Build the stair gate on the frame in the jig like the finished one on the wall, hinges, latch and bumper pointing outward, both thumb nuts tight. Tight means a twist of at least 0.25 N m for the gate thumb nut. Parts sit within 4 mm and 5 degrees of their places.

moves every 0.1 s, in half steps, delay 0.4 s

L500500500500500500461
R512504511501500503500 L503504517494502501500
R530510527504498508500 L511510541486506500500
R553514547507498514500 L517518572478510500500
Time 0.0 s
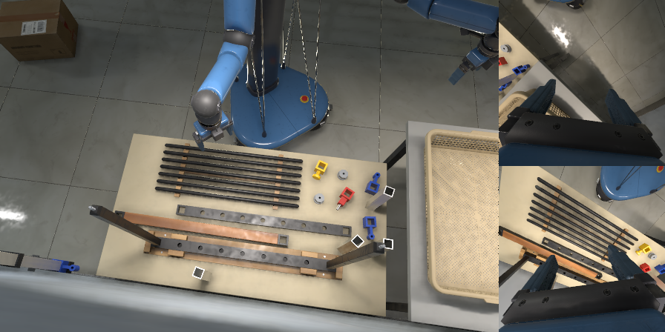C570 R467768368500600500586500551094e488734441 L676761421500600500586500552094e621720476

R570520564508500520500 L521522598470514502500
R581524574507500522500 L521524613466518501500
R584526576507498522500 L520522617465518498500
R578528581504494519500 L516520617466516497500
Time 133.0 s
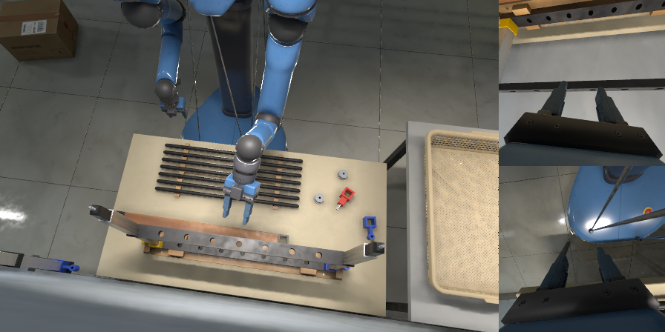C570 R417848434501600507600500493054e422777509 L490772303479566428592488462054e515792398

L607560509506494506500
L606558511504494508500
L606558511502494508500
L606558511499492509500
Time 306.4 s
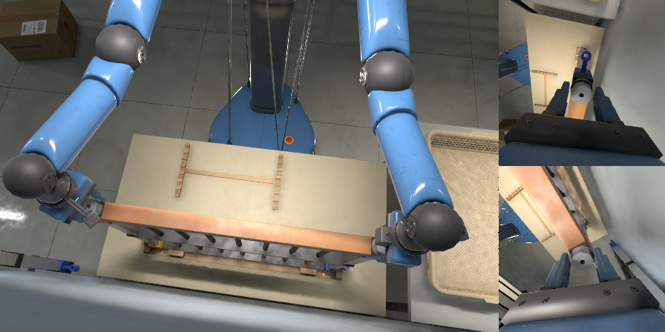C570 R407697296500600500472500404046e430654371 L567697272500600499505499400046e565655351

R500498500500392500500 L502500501500392500500
R499500502500392500500 L500500500500390500500
R500500500500390500500 L500498500500390500500
R500500500500390500500 L499498502500390500500
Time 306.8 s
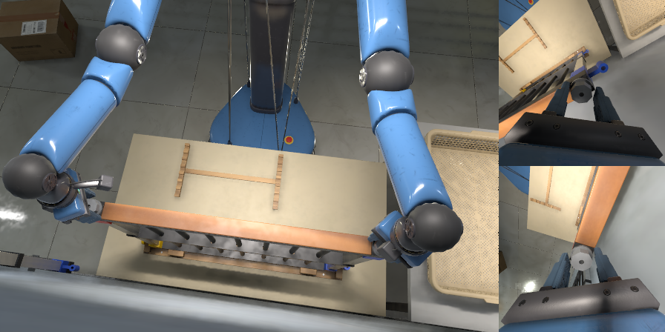C570 R407697296500600500554500416046e430654371 L567697272501600500578499438046e565654351

R502498501500390500500 L501498503500390500500
R501498503500390500500 L501500503500392500500
R499498502500390500500 L500500500498392499500
R500500500500392500500 L500500500498390499500
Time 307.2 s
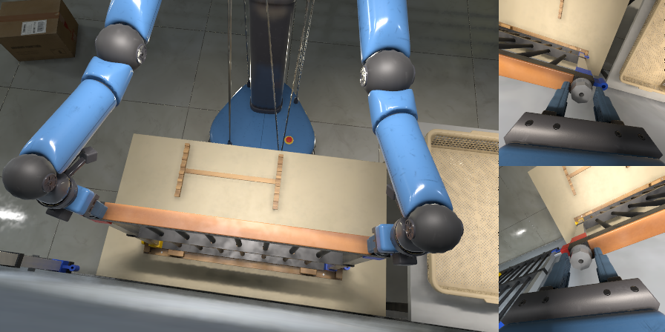C570 R406697296500600501599500484046e430654370 L567697272501600501598499517046e565653351

R500500500500392500500 L499500502499390502500
R500498500500390500500 L500498500499390502500
R500498500498390499500 L500498500500390500500
R502498501498390499500 L500498500500392500500
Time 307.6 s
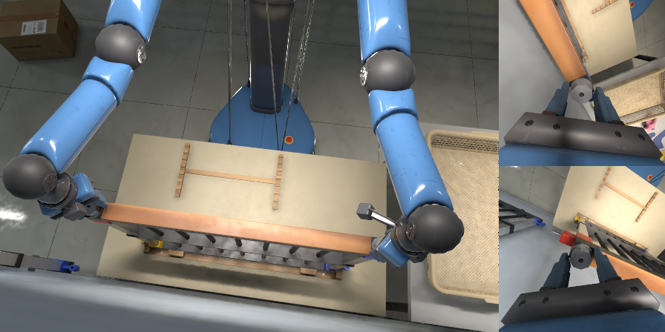C570 R406697296500600501577500564046e430654370 L567697272501600501553499585046e565653351

R501500503500390500500 L499500502500390500500
R499500502499392502500 L501500503500390500500
R500500500499412502491 L502500501500412500491
R502500501500456500500 L500498500500456500500
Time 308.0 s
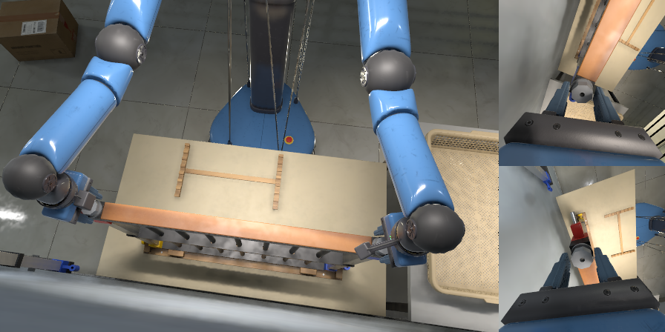C570 R406697296500600500504500600046e430654371 L567697272500600501471499596046e565653351

hold
R499498502500498500500
R500498500500500500491 L500500500500500500491
hold
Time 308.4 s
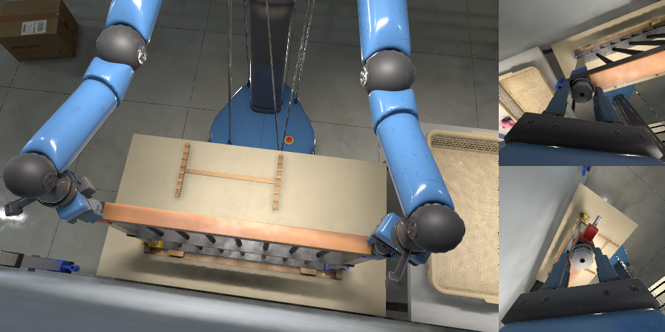C570 R407697296500600500438500578046e430655371 L567697273500600501416499554046e565653351

hold
hold
R501498498500500500491 L500500500500500500491
hold
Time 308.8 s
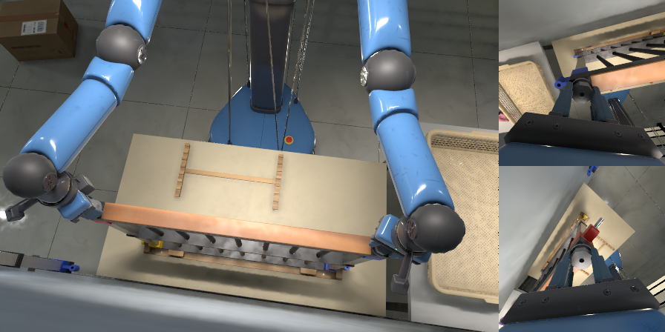C570 R406697296500600500437500577034e430655371 L567697273500600501415499552035e565653351

hold
R503498499498506499500 L501500503499508502500
R503498499498544499500 L501500503499544502500
R501498498498582499500 L500500500499582502500
R501498498498598499500 L500500500499598502500
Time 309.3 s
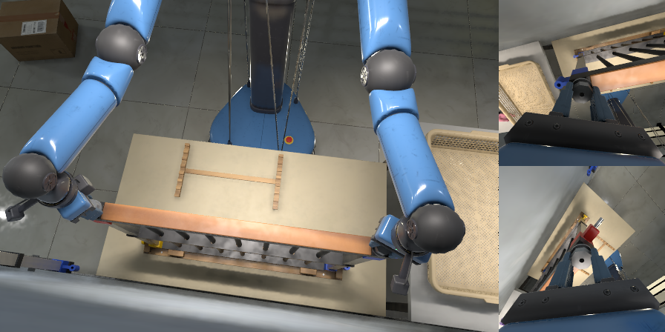C570 R406697296500600500437500577034e430655371 L567697272500600501415499552034e565653351

R501498498498602499500 L500500500499602502500
R501498498497602501500 L500500500499602502500
R501498498497602501500 L500500500499602502500
R501498498497602501500 L500500500501602503500
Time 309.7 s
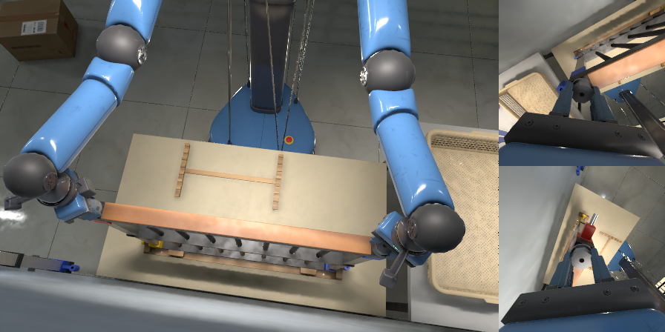C570 R406697296500600500474500596034e430655371 L567697273500600501444499583034e565653351

R500498500499602502500 L500500500499602504500
R502498501499602502500 L501500503499602504500
R502498501499602502500 L501500503501602503500
R502498501499602502500 L500498500499602502500
